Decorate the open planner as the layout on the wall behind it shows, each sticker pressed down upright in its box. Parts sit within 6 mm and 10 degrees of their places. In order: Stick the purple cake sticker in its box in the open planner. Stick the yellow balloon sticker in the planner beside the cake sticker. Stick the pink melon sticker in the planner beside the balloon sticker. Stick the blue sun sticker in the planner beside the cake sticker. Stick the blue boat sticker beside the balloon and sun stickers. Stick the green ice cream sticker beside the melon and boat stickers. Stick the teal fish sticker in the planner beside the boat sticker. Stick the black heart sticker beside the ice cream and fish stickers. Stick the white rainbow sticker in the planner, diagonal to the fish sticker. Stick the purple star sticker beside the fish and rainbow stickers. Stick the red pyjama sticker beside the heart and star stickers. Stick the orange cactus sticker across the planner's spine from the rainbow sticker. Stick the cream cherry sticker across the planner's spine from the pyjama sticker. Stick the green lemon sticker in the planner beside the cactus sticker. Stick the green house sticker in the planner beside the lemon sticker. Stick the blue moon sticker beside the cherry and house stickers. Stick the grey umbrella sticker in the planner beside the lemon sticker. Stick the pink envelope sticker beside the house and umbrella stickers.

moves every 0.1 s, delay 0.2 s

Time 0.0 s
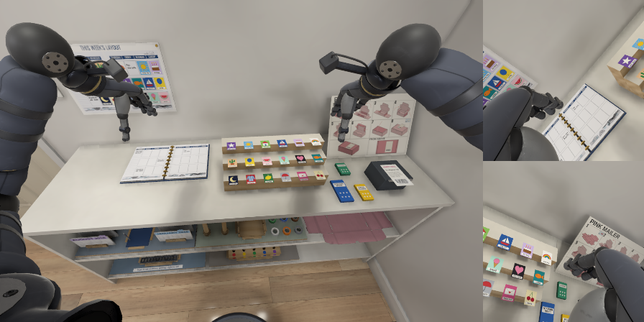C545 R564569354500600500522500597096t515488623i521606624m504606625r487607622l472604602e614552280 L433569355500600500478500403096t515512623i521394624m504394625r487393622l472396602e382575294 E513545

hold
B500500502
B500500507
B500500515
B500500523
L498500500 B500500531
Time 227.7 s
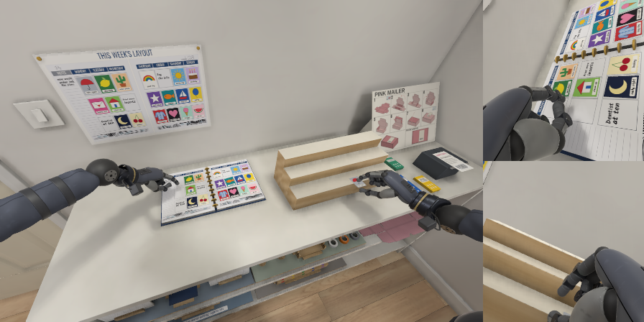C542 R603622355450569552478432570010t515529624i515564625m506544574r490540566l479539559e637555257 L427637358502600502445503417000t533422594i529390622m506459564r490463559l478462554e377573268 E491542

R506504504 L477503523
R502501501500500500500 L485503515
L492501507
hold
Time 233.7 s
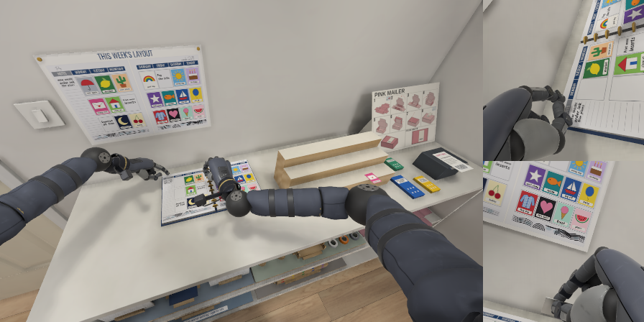C542 R465621372447564556493431572000t515542624i517552625m506545562r490543556l478542551e573591314 L413639373502600503445503417000t533422594i529390622m506459564r490463559l478462554e384576277 E491542

R453519512e444507496
R456520512500501501500e445507491
R466520509499501501500
R477519506499502501500
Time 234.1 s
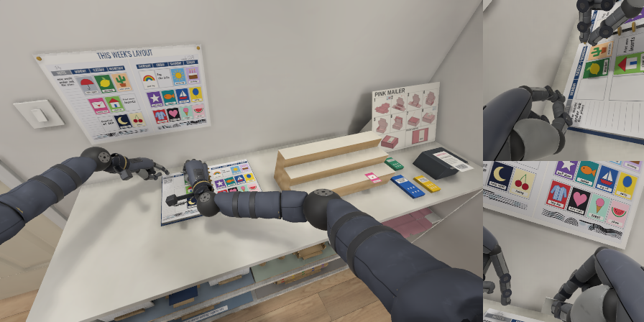C542 R444629377447563557496431572000t515542624i517552625m506545562r490543556l478542551e549596313 L413638373502600503445503417000t533422594i529390622m506459564r490463559l478462554e384576277 E491542

R490517504e479511487
R498515500e491512489
R502514498
R502512496
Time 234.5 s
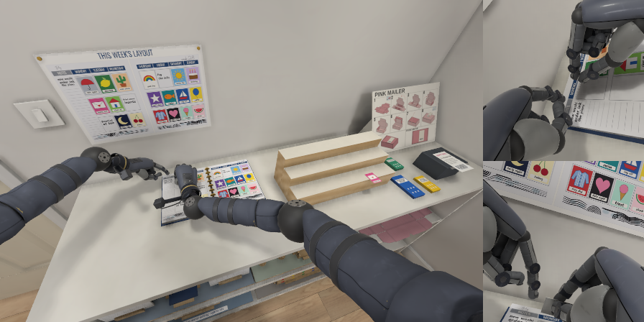C542 R436637380448563557498432573000t515542624i517552625m506545562r490543556l478542551e534599308 L413638373502600503445503417000t533422594i529390622m506459564r490463559l478462554e384576277 E491542

R502509496
R501507496
R501504498
hold
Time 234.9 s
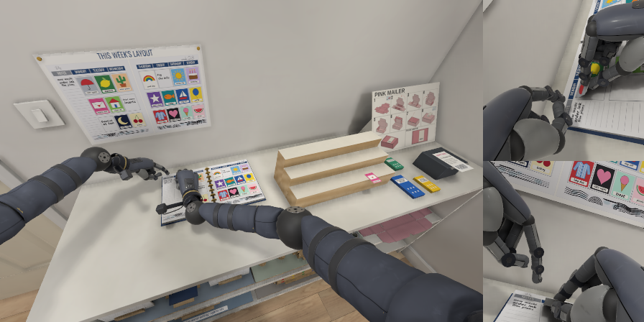C542 R436641378448563557498432573000t515542624i517552625m506545562r490543556l478542551e533602305 L413638373502600503445503417000t533422594i529390622m506459564r490463559l478462554e384576277 E491542

hold
R500500500 L506502502
L513504503
L519507502e505500506
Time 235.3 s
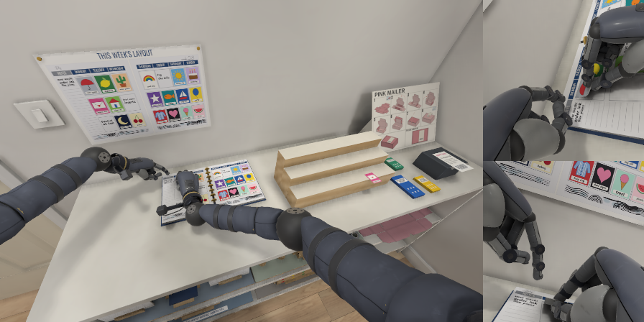C542 R436642378448563557498432573000t515542624i517552625m506545562r490543556l478542551e533603305 L413638373502600503445503417000t533422594i529390622m506459564r490463559l478462554e384576277 E491542

Rt502509497i502490496 L519510501e505501505
L516511500e505503504
L511512500
L504513498
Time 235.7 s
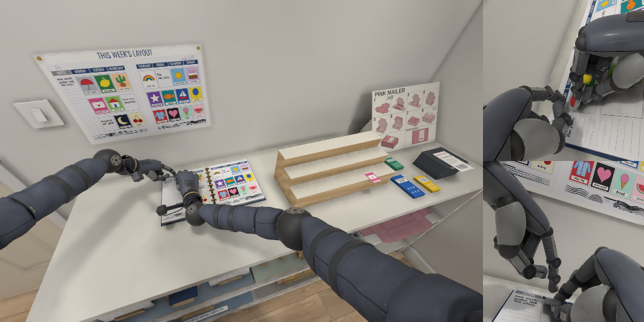C542 R436642378448563557498432573000t515541624i517552625m506545562r490543556l478542551e532603305 L420642374502600503445503417000t533422594i529390622m506459564r490463559l478462554e386577279 E491542

L498515496
L493516495
L489519493i500501500
L491518494i498505502
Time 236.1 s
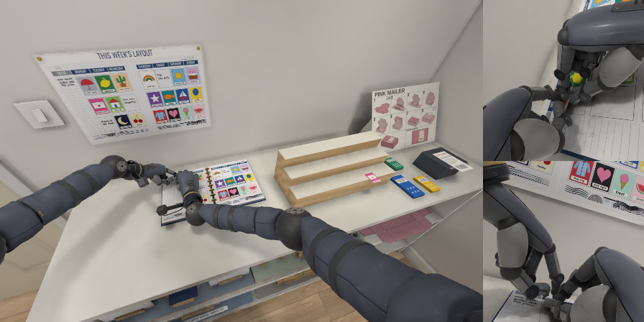C542 R436642378448563557498432573000t516541624i517552625m506545562r490543556l478542551e532603305 L422647374503600504445505417000t533422594i530387621m506459564r490463559l478462554e387579279 E491542

Li497507503
hold
Li495511505
Li495512506
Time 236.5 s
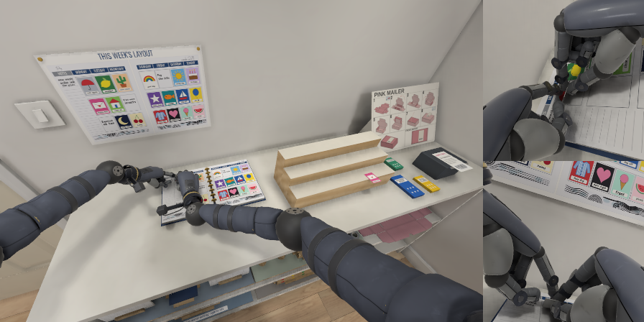C542 R436642378448563558498432573000t515541624i517552625m506545562r490543556l478542551e532603305 L420649373505600506445508417000t533422594i532379616m506459564r490463559l478462554e386581277 E491542

L496512498i494514507
L495514497i494516507
Li493517507
Rt502510496 Li493519508
Li493520508
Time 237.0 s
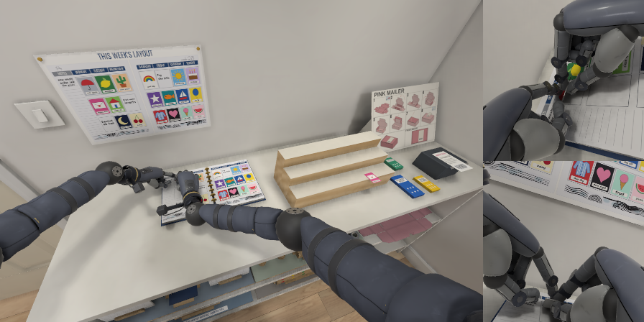C542 R436642378448563558498432573000t516541624i517552625m506545562r490543556l478542551e532603305 L420649373505600507445508417000t533422594i532379616m506459564r490463559l478462554e386582277 E491542

Li493522508
R499501501 Li493523509
Li492525509
Li493526509
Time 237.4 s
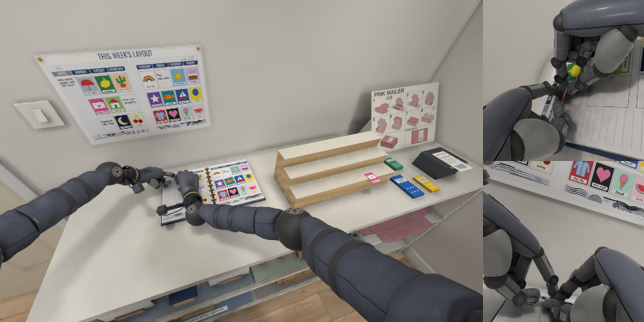C542 R436642378448563558498432573000t516541624i517552625m506545562r490543556l478542551e532603305 L420649373506600507444509417000t533422594i531380616m506459564r490463559l478462554e386582277 E491542

Li493526509
R499502501 Li493527508
Li493528508
Li493529508
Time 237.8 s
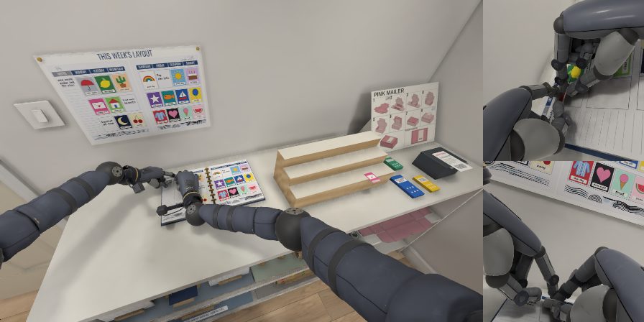C542 R436642378448563558498432573000t516541624i517552625m506545562r490543556l478542551e531603305 L420648373506600507444509417000t533422594i530382618m506459564r490463559l478462554e386582277 E491542

R499501502 Li493530508
Rt502509497i501491496 Li493531508
Rt501503499i501496499 Li493532508
Rt500499500i500501501 Li493533508
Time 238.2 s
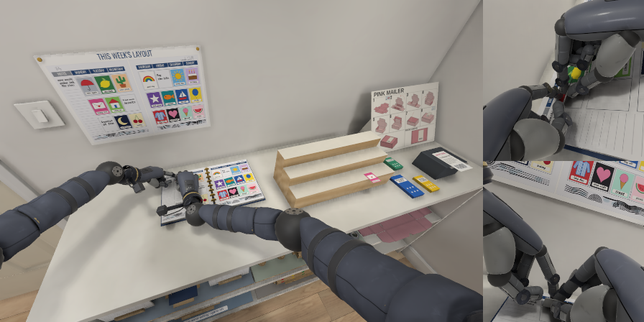C542 R436642378448563558498432573000t516541624i517552625m506545562r490543556l478542551e531603305 L420648373506600507444509417000t533422594i529383618m506459564r490463559l478462554e386582277 E491542

Rt500497499i500503500 Li494533508
Rt500496500i500504500 Li494533508
Rt500496500i500504499 Li494534507
Rt500491500i499512499m500499503r500498502l500499501 Li494534507
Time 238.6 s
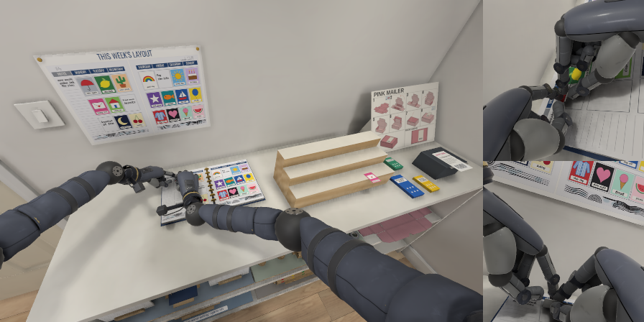C542 R436642378448563558498432573000t516540624i517554626m506545562r490543556l478542551e531603305 L420648374506600508444510417000t533422594i529385619m506459564r490463559l478462554e386582277 E491542

Rt499490500i498511499m500498507r500499504l501497503 Li494534507
Rt499491500m500500505r500498507l501498505 Li494535507
Rt499492501m500500503l500499503
Rt499492502i499503501m500498504r500500504l500500502 Li494534506
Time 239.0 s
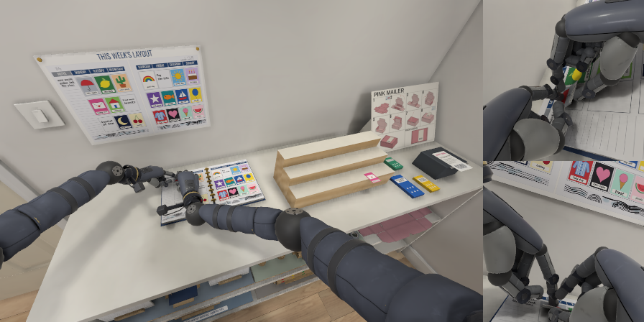C542 R436642379448563558498431573005t516532623i516561625m506544566r490542558l478540552e531603305 L420648374506600508445510417000t533422594i529387620m506459564r490463559l478462554e385582277 E491542

R498501499t499492502m500498504r500500502l500500502 Li494534506
R499499498m500499504r500500502
R499498497t499492501
R499498495r500500502l501500502
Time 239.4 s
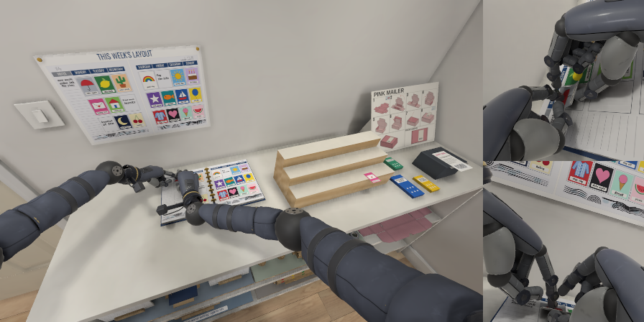C542 R436642379448563558498431573009t515530624i515566626m507542571r490541564l478539556e531603306 L420648374506599508445510417000t533422594i529388620m506459564r490463559l478462554e385582277 E491542

R500498492m500501501r500499501
R501498488r500499501 Li494534505
R503498491t501502500m500501501l500500501
R502497491t501506500
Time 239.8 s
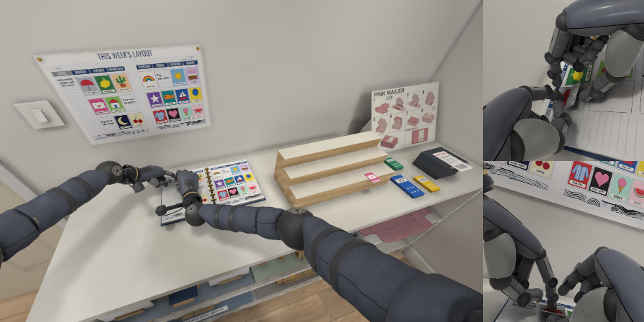C542 R436640376448563558498431573015t514524625i515566626m507542573r490541566l479539559e533603306 L420648374506599508445510417000t533422594i529388621m506459564r490463559l478462554e385582277 E491542

R507494490500500499500t501506500 L496512497
R515490487500500498500 L502502501
R528487487500500497500e538497508 L506494501
R540485487500500497500e548494509 L506490498i497526502
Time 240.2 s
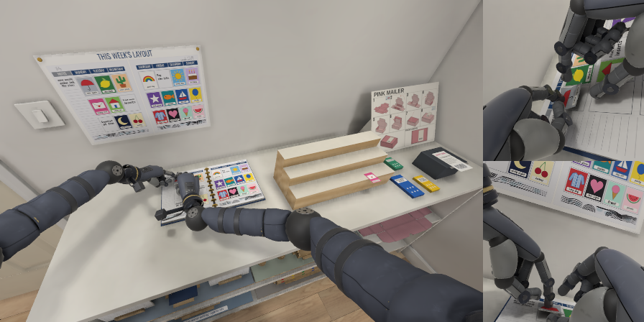C542 R439638372448563558498431573012t515527625i515566626m507543574r490540566l479539560e539604307 L421647374506600508445510417000t533422594i528392622m506459564r490463559l478462554e386582277 E491542

R548485487500500497500e553493506 L504493494i499513501
R551485487500500497500e554492502 L505498491i501502500
R553486489501500498500e554490498 L501506491i503482499
R553488491501500498500 L496515493i504478498
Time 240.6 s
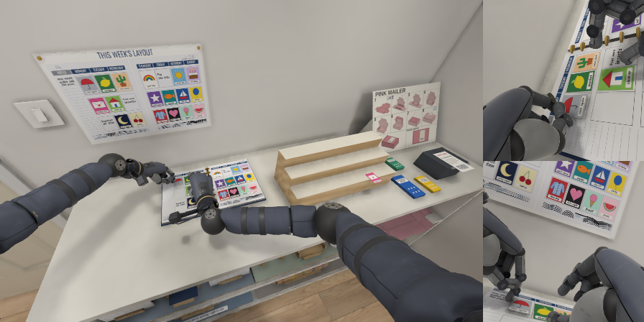C542 R455632365451565558495432573011t515529625i515566626m507543574r490540566l479539560e559603309 L423643372503600503445504417000t533423596i523420626m506459564r490463559l478462554e386578278 E491542

R552490492500500498500t500501500 L494516495i504480497
R552492494500500498500 L497516496i503485497
R553493496500500497500 L502508500i502489497
R553493497e549479484 L507498502i502491497
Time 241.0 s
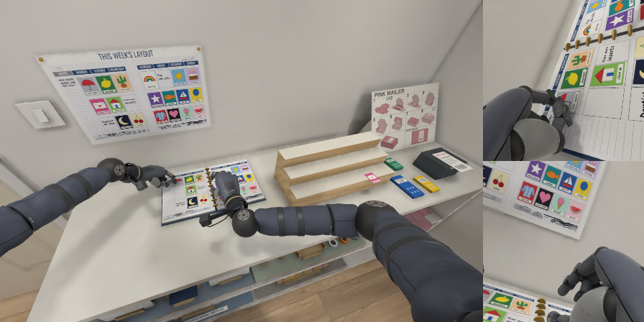C542 R478626361453566558493431572011t515529625i515566626m507543574r490540566l479539560e581598308 L422645371503600505445505417000t533422594i527401625m506459564r490463559l478462554e384579277 E491542

R553493496500500498500e547476481 L509493498i502492496
R553493495500500498500 L507493491
R553492494500500498500 L501502487i500501500
R553494495500500498500 L495512491i499504502
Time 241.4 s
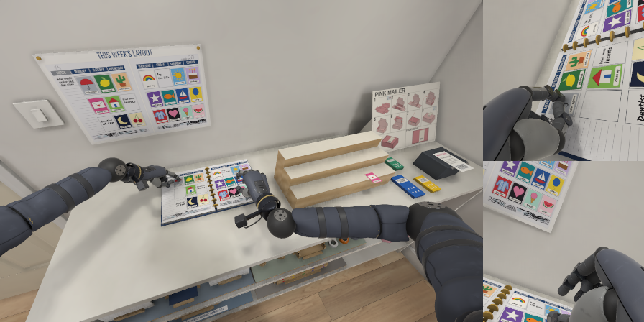C542 R501623358456568559490431572010t515529625i515566626m507543574r490540566l479539560e603590299 L424645369503600503445504417000t533422594i529388621m506459564r490463559l478462554e384578275 E491542

R553495498501500498500 L494514496500500500500
R553496499500500498500 L497508499i499502501
R554497499500500498500 L500502500
R554498499500500498500 L504494502i498504502
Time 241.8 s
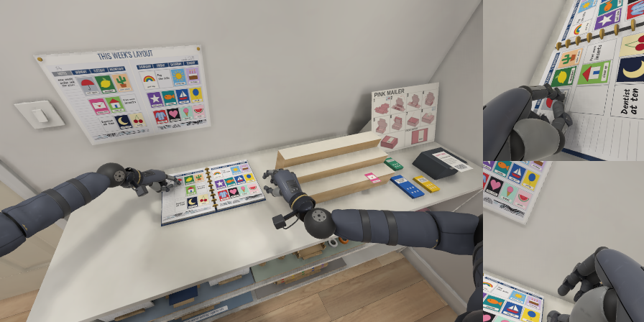C542 R524620356458569559488431572010t515529625i515566626m507543574r490540566l479539560e620579287 L424647366503600504445505417000t533422594i530387620m506459564r490463559l478462554e382579274 E491542

R553498500500500498500 L503488502i499505502
R554498500500500498500 L500484499i499504502
R554498500500500498500 L492483493i500501500e490488493
R554498500501500498500 L485485486
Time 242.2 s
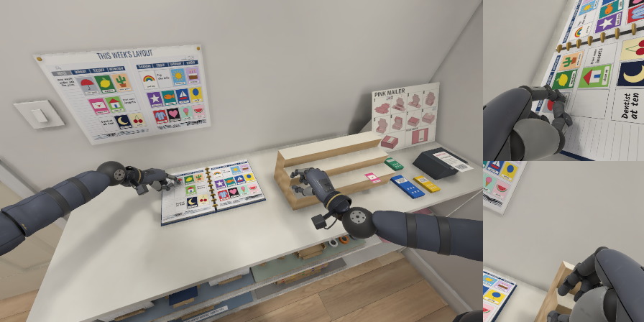C542 R545618355459570559487431572010t515529625i515566626m507543574r490540566l479539560e632567271 L425645366502600503445504417000t533422594i529389621m506459564r490463559l478462554e382578274 E491542

R553500501500500498500 L483489485
R553501502500500498500 L485496487i500499500
R554501503500500498500 L491500491
R554502503500500498500
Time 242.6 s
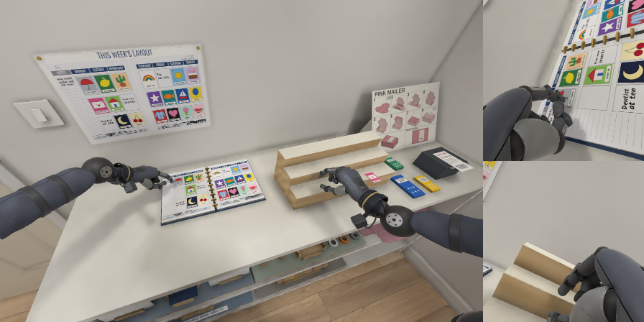C542 R571617356462571559484432571010t515529625i515566626m507543574r490540566l479539560e636557259 L420638362502600503445504417000t533422594i528391621m506459564r490463559l478462554e377573269 E491542

R554503504500500498500
R554504505501500498500
R553505505501501497500 L499500500
R552506506500501497500
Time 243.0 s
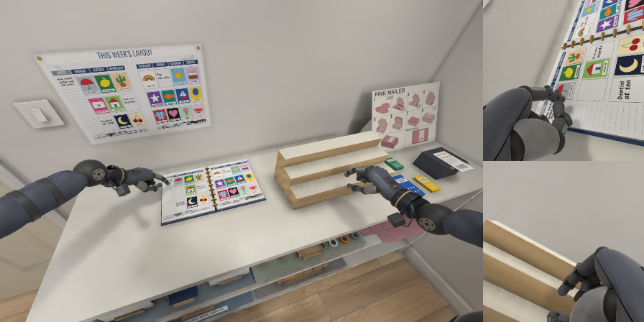C542 R595618357464572560482432571010t515529625i515566626m507543574r490540566l479539560e637552254 L417638359502600503445504417000t533422594i528390621m506459564r490463559l478462554e375573266 E491542

R550508508500500498500
R547510509500500498500
R537511509500500497500
R522509508
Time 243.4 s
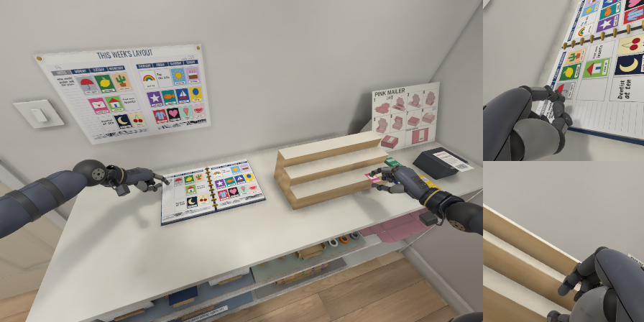C542 R618621360467573560479432571010t515529625i515566626m507543574r490540566l479539560e637553255 L417638359502600503445504417000t533422594i528390621m506459564r490463559l478462554e375573266 E491542

R510506505
R503502502500501499500
hold
hold
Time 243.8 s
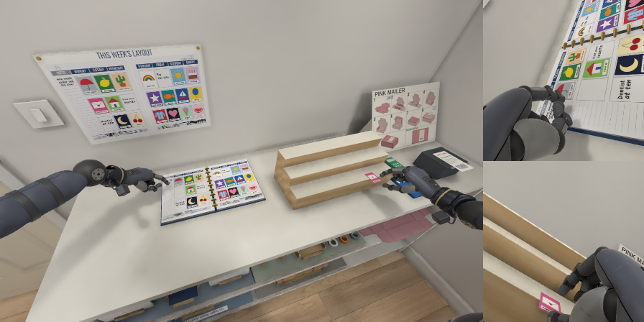C542 R629625363469574560477433571010t515529625i515566626m507543574r490540566l479539560e636558259 L417638359502600503445503417000t533422594i528390621m506459564r490463559l478462554e375573266 E491542

R500501501
R499509505502500500500
R497516510503500501500
R496515513503500501500
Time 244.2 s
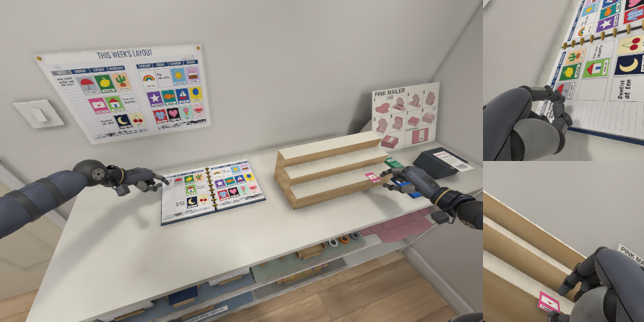C542 R629625363470574560477433571010t515529625i515566626m507543574r490540566l479539560e636558259 L417638359502600503445503417000t533422594i528390621m506459564r490463559l478462554e375573266 E491542

R497510513503501501500t500505500i501494500e495512514
R498504509t500506500
R499501504t500506500i501493500
Rt500506500i501494500
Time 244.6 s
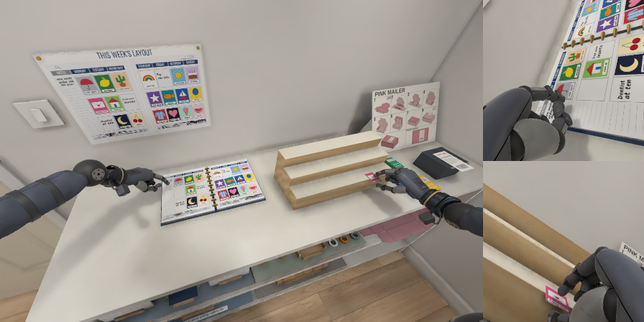C542 R627631368469571564479430568009t515530625i515565626m507543574r490540566l479539560e634564265 L417638359502600503445503417000t533422594i528390621m506459564r490463559l478462554e375573266 E491542

R500500498t500506500i501494500
Rt500506499i501494499
R501499498t500502499
R501499497t500505498i501492497m500500499r500500499l500500499
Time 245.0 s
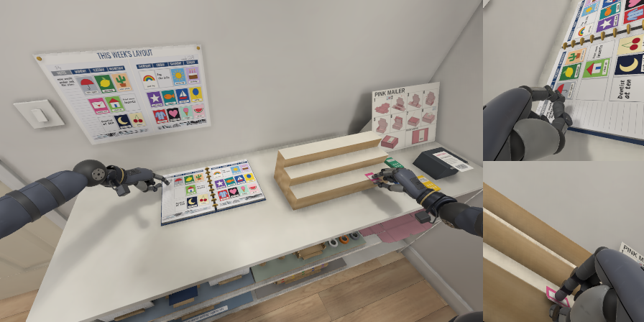C542 R627631369469570564479429567000t515538625i516557627m507543574r490540566l479539560e634565266 L417638359502600503445503417000t533422594i528390621m506459564r490463559l478462554e375573266 E491542

R501499497t500506498i501491497m500500497r500500497l500500497
R500498498t500508497i501491497l501500497 L500500500
R500497499t501509497m500500497r500500497
Rt501510496i501490496m500500497r500500497l501501498
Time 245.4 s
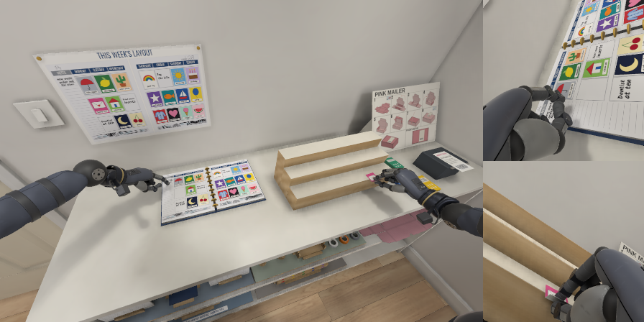C542 R628631368469570564479429568000t515541624i517553625m507543573r490540565l479539558e634564265 L417638359502600503445503417000t533422594i528390621m506459564r490463559l478462554e375573266 E491542

Ri502489496m500500497l501500498
Rm500500497r500500497l500500498
Rm500500497r500500497l500500498
R500499500
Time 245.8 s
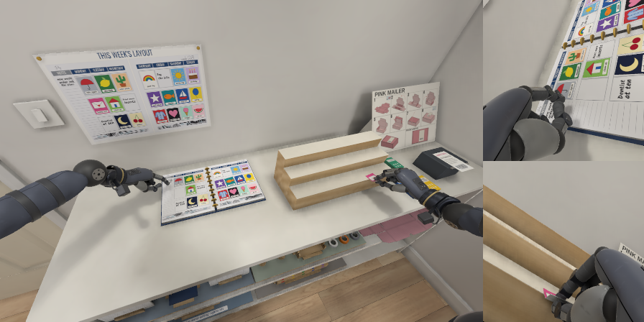C542 R628630368469570564479429567000t515542624i516552625m507543569r490540561l479540555e634564265 L417638359502600503445503417000t533422594i528390621m506459564r490463559l478462554e375573266 E491542

R500495500m500500497r500501498l500501498
R500489499
R501482497
R499477496i501490496m500501498r499501498l500501499
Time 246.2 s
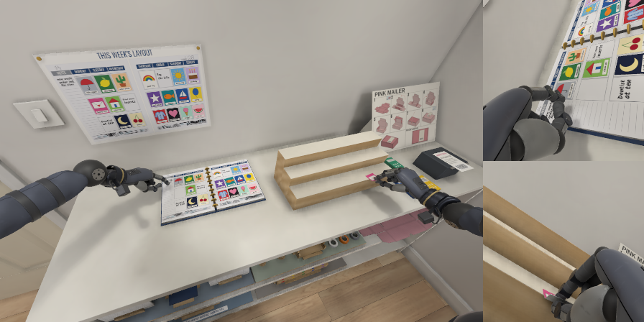C542 R628629368469570564479429567000t515542624i517552625m507543565r491540559l479540553e634563264 L417638359502600503445503417000t533422594i528390621m506459564r490463559l478462554e375573266 E491542

R492476494
R481478493501500501500
R467480491501501502500m500501500r500502499l500501499
R454481490
